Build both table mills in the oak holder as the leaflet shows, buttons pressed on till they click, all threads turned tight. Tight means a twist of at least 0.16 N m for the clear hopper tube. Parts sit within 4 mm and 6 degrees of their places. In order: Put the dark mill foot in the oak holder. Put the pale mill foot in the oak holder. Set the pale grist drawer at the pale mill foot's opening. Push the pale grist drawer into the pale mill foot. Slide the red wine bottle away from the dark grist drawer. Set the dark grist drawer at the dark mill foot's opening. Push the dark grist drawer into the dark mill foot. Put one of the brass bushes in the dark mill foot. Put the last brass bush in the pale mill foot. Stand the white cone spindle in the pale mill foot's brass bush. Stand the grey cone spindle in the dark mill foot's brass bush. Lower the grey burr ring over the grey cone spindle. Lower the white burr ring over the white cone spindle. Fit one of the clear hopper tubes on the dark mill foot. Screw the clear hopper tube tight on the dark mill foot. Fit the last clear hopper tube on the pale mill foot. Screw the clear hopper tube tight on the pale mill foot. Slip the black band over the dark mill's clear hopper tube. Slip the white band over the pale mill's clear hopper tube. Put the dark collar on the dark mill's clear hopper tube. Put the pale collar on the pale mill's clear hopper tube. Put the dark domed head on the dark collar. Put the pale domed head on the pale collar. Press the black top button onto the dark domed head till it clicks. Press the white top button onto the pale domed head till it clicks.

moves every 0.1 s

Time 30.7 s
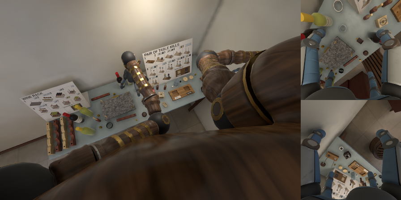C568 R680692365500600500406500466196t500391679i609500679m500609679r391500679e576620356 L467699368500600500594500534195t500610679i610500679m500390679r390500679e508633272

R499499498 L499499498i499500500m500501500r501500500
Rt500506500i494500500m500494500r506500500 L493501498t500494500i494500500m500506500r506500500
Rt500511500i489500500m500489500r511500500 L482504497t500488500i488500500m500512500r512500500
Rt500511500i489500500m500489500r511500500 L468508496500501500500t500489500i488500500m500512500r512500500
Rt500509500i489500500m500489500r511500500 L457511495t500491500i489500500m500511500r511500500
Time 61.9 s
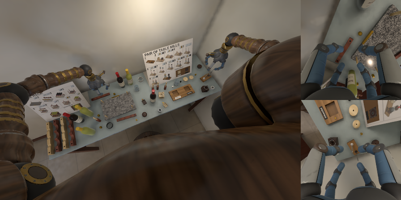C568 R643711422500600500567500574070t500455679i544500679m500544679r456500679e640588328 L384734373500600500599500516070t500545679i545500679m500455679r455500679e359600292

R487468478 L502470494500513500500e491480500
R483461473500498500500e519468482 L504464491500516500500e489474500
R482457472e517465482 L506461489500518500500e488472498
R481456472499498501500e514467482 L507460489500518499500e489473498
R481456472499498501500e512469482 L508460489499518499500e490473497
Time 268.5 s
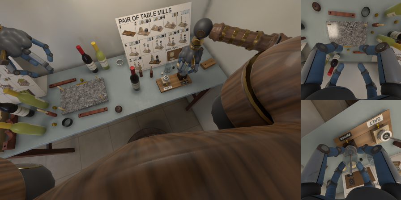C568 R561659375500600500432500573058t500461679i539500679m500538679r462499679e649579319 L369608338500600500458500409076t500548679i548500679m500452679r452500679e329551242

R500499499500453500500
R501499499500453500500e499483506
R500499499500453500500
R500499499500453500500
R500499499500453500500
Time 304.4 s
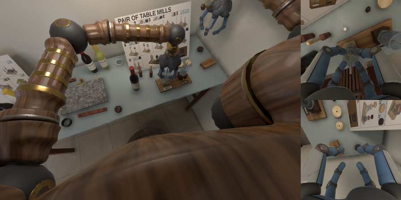C568 R599630432499600499557501582063t500459679i541500679m500541678r459500679e638567335 L527658362499600499580501560045t500531679i532500678m500467679r467499679e428569335

L499498498500519500500
L499499499500508500500
hold
hold
Li490501496
L499498498500498500500t500496498i495501498m500506498r506500498
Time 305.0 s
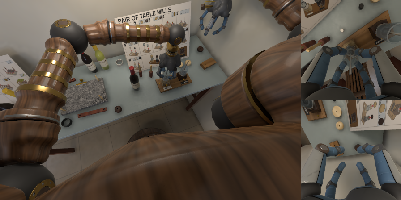C568 R599630432499600499557501582063t500459679i541500679m500541678r459500679e638566335 L527658363499600499586501550045t500531679i532500678m500467679r467499679e428570335

L499498498500493500500t500501500i500499500m499500500r499500500
L499499498500478500500i501500500m500499500e503501500
L499499499500462500500t500501500i501500500m500498500r498500500
L499499499501454500500t500502500i502500500m500498500r498500500e502501500
L499499498501453500500t500503500i503500500m500497500r497500500
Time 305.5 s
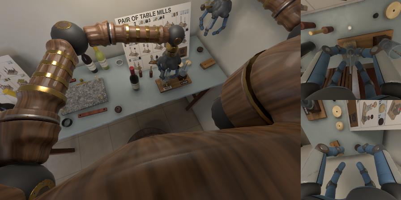C568 R599631432499600499557501582063t500459679i541500679m500541678r459500679e638567335 L527659363500600499558501581049t500533679i534501679m501464679r465499679e428571335

L500498498500454500500t500506500i506499500m499495500r496500500e503504500
L500499499500454500500i504499500m500497500r497501500
L500499499500453500500t500503500m500499500e503503500
L499500498500453500500
L499499498500454500500
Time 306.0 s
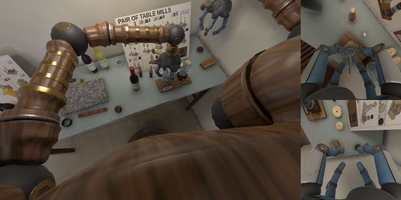C568 R599631432499600499557501582063t500459679i541500679m500541678r459500679e638567335 L527658363500600499464501593059t500539679i539500679m500461679r461500679e427572334

L499499498500454500500e503504500
L499499499500454500500
L500499499500454500500
L500500498500453500500e502516498
L500499499500453500500e502521497
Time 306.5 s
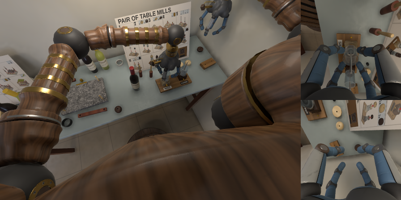C568 R599631432499600499557501582063t500459679i541500679m500541678r459500679e638567335 L527658363501600500405501531059t500539679i539500679m500461679r461500679e427576334

L499500498500454500500
L499499498500454500500
L499499499501454500500e503508499
L499500499500454500500
L500499499500454500500e505507499
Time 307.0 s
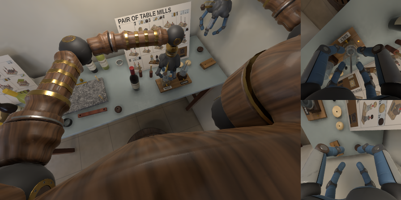C568 R599631432499600499557501582063t500459679i541500679m500541678r459500679e638567335 L527658363501600500416501445059t500539679i539500679m500461679r461500679e426584333

L500499499500453500500
L499499498500454500500
L499500498500456500500e504507499
L499499499500457500500e503498501
L499499498500456500500
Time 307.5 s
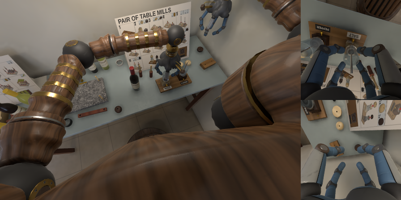C568 R599631432499600499557501582063t500459679i541500679m500541678r459500679e638567335 L527659363500600500488500401059t500539679i539500679m500461679r461500679e427586332

L500498498501455500500e504505499
L500499498500454500500
L499500499500453500500e504509498
L499500499500453500500
L499498499501453500500e505510498
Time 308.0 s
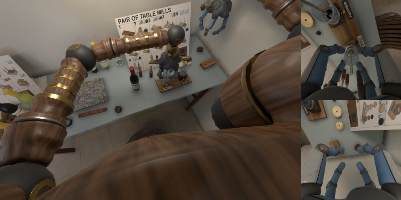C568 R599631432499600499557501582063t500459679i541500679m500541678r459500679e638567335 L527659363500600500563500422059t500539679i539500679m500461679r461500679e428591331

L500500498500452500500
L500499498500452500500e505510497
L499499498500453500500
L499499499501468500500
L499500498501488500500
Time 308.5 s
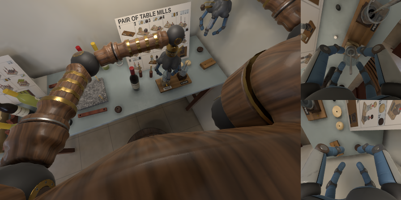C568 R599631432499600499557501582063t500459679i541500679m500541678r459500679e638567335 L527659363500600500600500502059t500539679i539500679m500461679r461500679e429598329

hold
hold
L499499499500502500500t500497500i498500500m500502500r502500500
L500499499500504500500t500494500i495500500m500506500r505500500
L500499499500505500500t500494500r505500500
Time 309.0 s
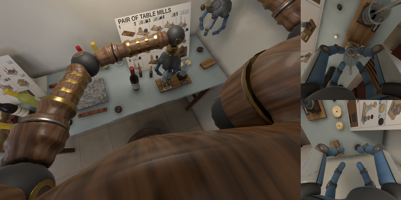C568 R599631432499600499557501582063t500459679i541500679m500541678r459500679e638567335 L527659363500600500600500501054t500537679i537500679m500463679r463500679e429598329

L499499498500505500500t500494500i495500500m500506500r506500500
L499499498500504500500t500494500i495500500m500501500r506500500
L499499499500507500500t500498499i495500500r500500499e502495502
L499500499500523500500t500497498i498500499m500504498r503499498
L499500499500539500500t500494497i494501497m500510496r508500496e501489504
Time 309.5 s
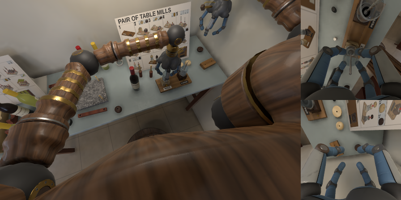C568 R599631433499600499557501582063t500459679i541500679m500541678r459500679e638567335 L527659363499600500598501480047t500532679i532499679m500465680r465500679e428596330

L499499498500546500500t500491496i491501495m500514494r513500495
L499499499500547500500t500490496i489501495m500515494r515500494e500489503
L500499499500547500500r514499495
L500498499500547500500e501488503
L500499498500547500500r513499495
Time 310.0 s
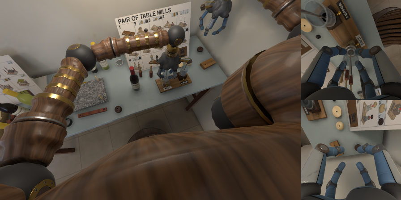C568 R599631432499600499557501582063t500459679i541500679m500541678r459500679e638567335 L527659362499600500554501416045t500531679i532500678m500467679r467501679e428589331

L499499499500547500500e501488503
L499499499500547499500
L499499499500547499500
L500499499500547500500e502491502
L500499499500547500500e504483504
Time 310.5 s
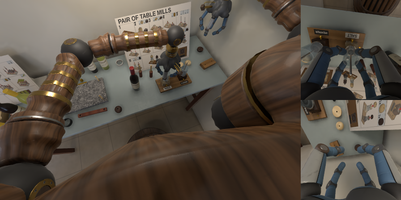C568 R599631433499600499557501582063t500459679i541500679m500541678r459500679e638567335 L527659362500600500467500405045t500531679i532500678m500467679r467500679e427584333

L500499499500547500500e504483504
L500499499500547500500
L500499499500547499500e502495501
L499499499500547499500
L499499499500547500500e503494501
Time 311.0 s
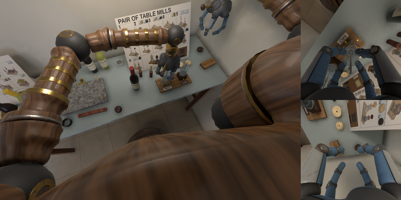C568 R599631433499600499557501582063t500459679i541500679m500541678r459500679e638567335 L527659363500600500406500467045t500531679i532500678m500467679r467500679e427578334

L500499498500547500500
L500499499500547499500e503495501
L500499499500547499500
L499499498501547500500
L499499498501547500500e504497501
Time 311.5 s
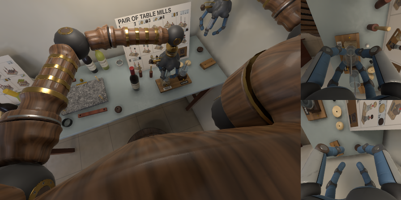C568 R599631432499600499557501582063t500459679i541500679m500541678r459500679e638567335 L527659363500600500421500561045t500531679i532500678m500467679r467500679e427576334

L500499498500547500500i489499495
L500499498500547500500e504495501
L500499498500547500500
L499499499500547500500e504496501
L499499498500547499500
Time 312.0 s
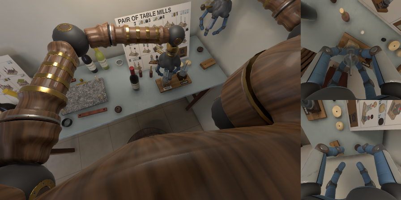C568 R599631432499600499557501582063t500459679i541500679m500541678r459500679e638567335 L527659363499600499499500600045t500531679i532499678m500467679r467500679e428572334

L499499498500547499500e504498501
L499499499500547500500
L500499499500546500500e506496501
L500498498500542500500
L499498498500535500500
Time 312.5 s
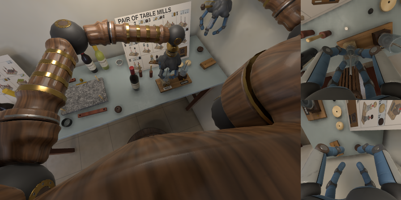C568 R599630432499600499557501582063t500459679i541500679m500541678r459500679e638567335 L527659362499600499576501565045t500531679i532499678m500467679r467500679e428570335

L499499499500520500500
L499499499
hold
hold
L499498499500498500500t500494497i492500497m500510496r510500496
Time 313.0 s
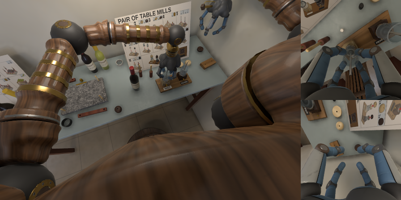C568 R599630432499600499557501582063t500459679i541500679m500541678r459500679e638567335 L527659362499600499586501551045t500531679i532499678m500467679r467500679e428570335

L499498499500494500500t500498499i498500499m500503499r503500499
L499499499501478500500t500501500i501500500m500499500r499500500e503502500
L499499498501461500500t500501500i501500500m500499500r498500500e502501500
L499499498500454500500t500502500i502500500m499498500r498500500
L500499498500453500500t500502500m499498500r498500500e503504500
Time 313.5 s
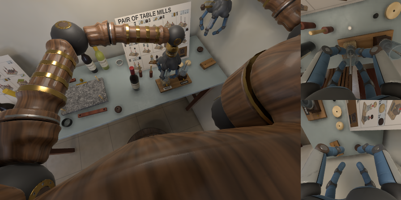C568 R599631432499600499557501582063t500459679i541500679m500541678r459500679e638567335 L527659363499600499551501586049t500533679i534500679m501465679r465500679e428571335

L500499499500453500500t500506500i505499500m499495500r495500500
L499499499500453500500i505500500m500497500r496500500e503504500
L499499498500453500500
L499499498500453500500i501500500
L499499498500453500500e501506499
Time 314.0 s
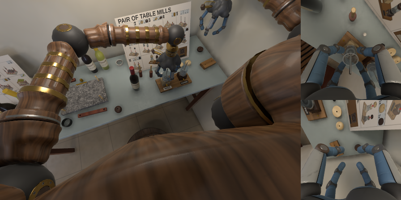C568 R599631432499600499557501582063t500459679i541500679m500541678r459500679e638567335 L527659362500600499463501593059t500539679i540500679m500461679r461500679e427574334

L500499499500453500500i499500500
L500499499500453500500
L500500498500453500500t500499499
L499499498500453500500
L499499499500453500500
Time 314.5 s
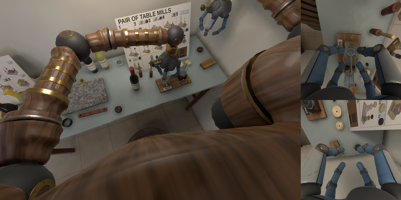C568 R599631432499600499557501582063t500459679i541500679m500541678r459500679e638567335 L527659363501600500404501528058t500538679i539500679m500461679r461500679e426579333

L499499498500454500500e502508499
L499500498500454500500
L500499499500453500500e503507499
L500499499500453500500
L499499498500453501500e504506499
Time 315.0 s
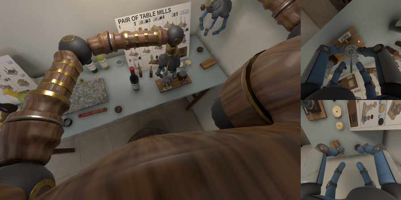C568 R599631432499600499557501582063t500459679i541500679m500541678r459500679e638567335 L527659363501600500413501450058t500538678i539500679m500461679r461500679e426583333

L499500498500453500500
L500499499501453500500e504508499
L499499499500453500500
L499499499500454500500e503509498
L499500498500454500500
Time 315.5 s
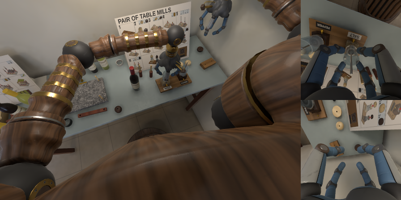C568 R599631432499600499557501582063t500459679i541500679m500541678r459500679e638567335 L527659363500600500494500400058t500538678i539500679m500461679r461500679e427587332

L500499498500453500500e504509498
L500500498500453500500
L500499499501453500500e505509498
L499499498500453500500
L499499498500453500500e505511497
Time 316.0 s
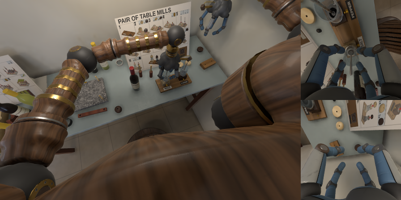C568 R599631432499600499557501582063t500459679i541500679m500541678r459500679e638567335 L527659362500600500575500434058t500538678i539500679m500461679r461500679e428593330

L499499499500456500500
L500499499501464500500e505507498
L499499499501474500500
L499499498500487500500
hold
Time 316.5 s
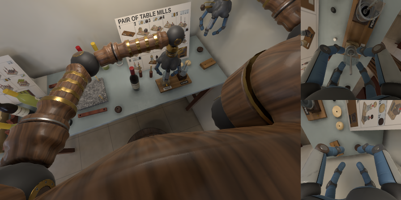C568 R599631432499600499557501582063t500459679i541500679m500541678r459500679e638567335 L527659363500600500599500487058t500538678i539500679m500461679r461500679e429597329

hold
L500499499500502500500t500498500i497500500m500505499r504500499
L500499499500504500500t500496500i495500500m500506499r506500499
L499499498501505500500i495500500m500506500r506500500
L499499498501505500500t500496500i495500500m500505500r505500500
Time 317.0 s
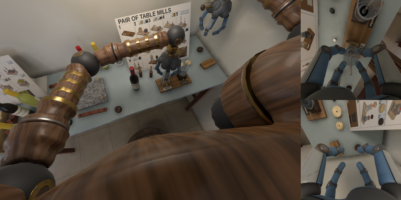C568 R599631432499600499557501582063t500459679i541500679m500541678r459500679e638567335 L527659362499600500598501482050t500535678i535500679m500465679r465500679e429597329

L499499499500505500500t500496500i495500500m500499500r499500500
L500500499500508500500t500496501i495500500
L500500499500523500500t500499499i497500498m500505498r505499498e502492503
L499500498500538500500t500496498i492501496m500513496r512499496
L498499498500545500500t500493496i487501494m500518493r518499494e500488504
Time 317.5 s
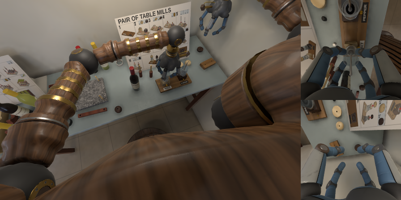C568 R599631432499600499557501582063t500459679i541500679m500541678r459500679e638567335 L527659363499600500586501449046t500533679i532500679m500467679r466501679e428594330

L499499498500547500500t500491496i486500494m500517493r517499493
L500499499500548500500e501489503
L500499499500547500500m499515494
L499499499500547500500r515498494e501489503
L499498499500547500500
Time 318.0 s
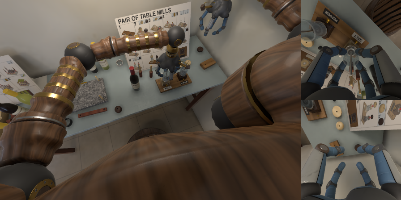C568 R599631432499600499557501582063t500459679i541500679m500541678r459500679e638567335 L527659363500600501512501401045t500532678i531500678m500468679r467501679e427588332

L499499499500547500500e501491502
L499499498500547500500
L499499499500547500500e501491502
L500499499500547500500e502486503
L500499499500547500500e502485503
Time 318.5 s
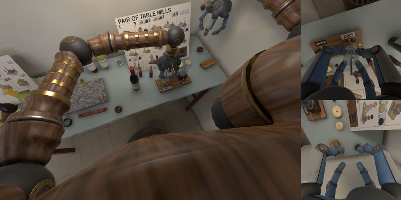C568 R599631432499600499557501582063t500459679i541500679m500541678r459500679e638567335 L527659363500600501430501429045t500532678i531500678m500468679r467501679e427582333

L499499499500547500500
L499499499499547500500e504492502
L499499499500547500500
L500499499500547500500e503494501
L500499498500547500500
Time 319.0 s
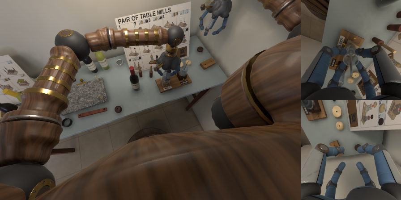C568 R599631433499600499557501582063t500459679i541500679m500541678r459500679e638567335 L527659362501600500401501511045t500532678i531500678m500468679r467501679e427577334

L500499499500547500500e504495501
L499499499500547500500
L499499499500547500500t500491496m498515493e504495501
L500499498500547500500
L500499498501547500500
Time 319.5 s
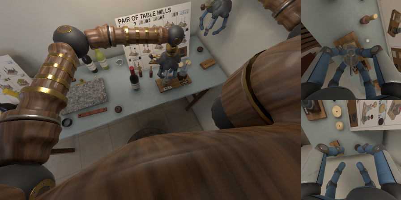C568 R599631432499600499557501582063t500459679i541500679m500541678r459500679e638567335 L527659362500600499447501585045t500532678i531498678m498468679r467502679e427574334

L500499499501547500500i488502494m502515493r516495493e504495501
L500499499500547500500
L499499498500548500500i488510495m509515494r515488493e505496501
L498499498500549500500i486516494m513513495r513487494
L498499498500545500500i486518494m514512495r512487495
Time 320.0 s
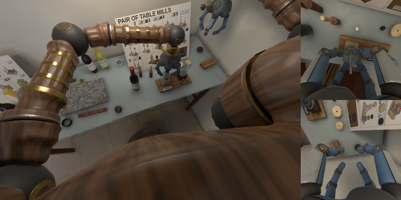C568 R599631432499600499557501582063t500459679i541500679m500541678r459500679e638567335 L527659362499600499533501595043t500533679i532490678m492471678r470502678e428572335

L499499499500537499500m515510495r511491495e504498501
L499499501500527499500m511509497
L500499500500514500500r510498496
Lt499487494m506510496r512497495
hold
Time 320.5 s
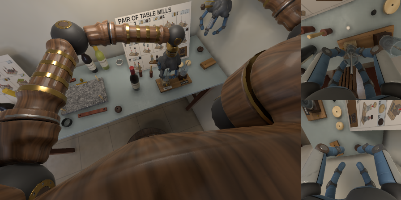C568 R599630433499600499557501582063t500459679i541500679m500541678r459500679e638567335 L527659362499600499566501575045t500535679i531494678m500470678r468499678e428571335

hold
Lt500493497i492505497m503505498r507498497
L500500500t500499500i499501500m500501500r501500500
Lt500501500i501500500m500499500r499500500
L500498499t500502500i502501500m501499500r499500500
L499491499t500502500i502502500m501498500r498500500
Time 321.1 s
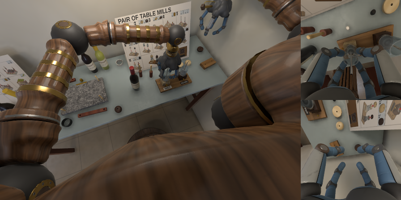C568 R599630433499600499557501582063t500459679i541500679m500541678r459500679e638567335 L527659362499600499566501575048t500536679i533491679m499468679r467500679e429571335

L499480500t500503500i502502500m501498500r497500500
L499466499t500507500i509504500m500489499r491500500
L499457498t500507500i510505500m500487499r491500500e500477501
L499461498500499500500i508505500m500490500
L498470497500498500500
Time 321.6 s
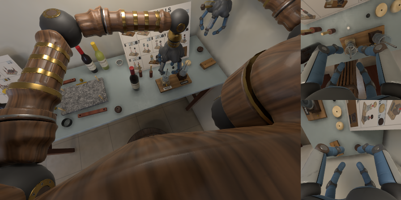C568 R599630432499600499557501582063t500459679i541500679m500541678r459500679e638567335 L527642363500600500566500575068t500544679i543498679m500456678r457499679e427562335

L494479494500493500500i502502500
L488483490500488500500m500501500
L477485483501485500500e480488497
L467485476501484500500
L458485470501484500500
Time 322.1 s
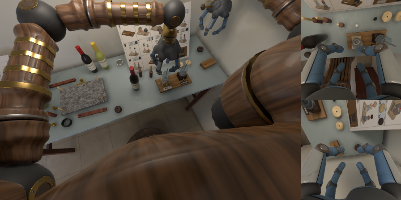C568 R599631432499600499557501582063t500459679i541500679m500541678r459500679e638567335 L518632356500600501548499588069t500545679i544500679m500456679r456499679e415555333

L453485467500484500500e456492488
L450488466499484500500e452489484
L449491466499485500500
L448493467499485501500
L448494468499486501500e451496475
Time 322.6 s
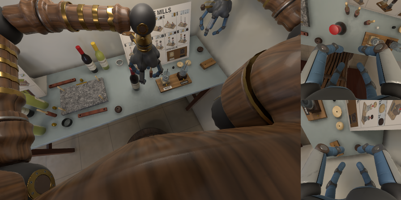C568 R599631433499600499557501582063t500459679i541500679m500541678r459500679e638567335 L494627340500600503523497597069t500545679i544500679m500456679r456499679e388551323

L447498470499486500500e452497471
L445502471499486500500e451499466
L444506473499486501500e452502463
L444508476499486501500e453504459
L444511478499486500500e453506453
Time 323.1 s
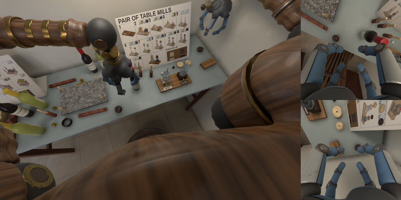C568 R600631433499600499557501582063t500459679i541500679m500541678r459500679e638567336 L462628324500600503493497600069t500545679i544500679m500456679r456499679e360550303

L444514479499486500500e455509449
L444515480499487500500e457509444
L444516480499487500500e463508441
L445518480500486501500e466509439
L445518481500486501500e470509436
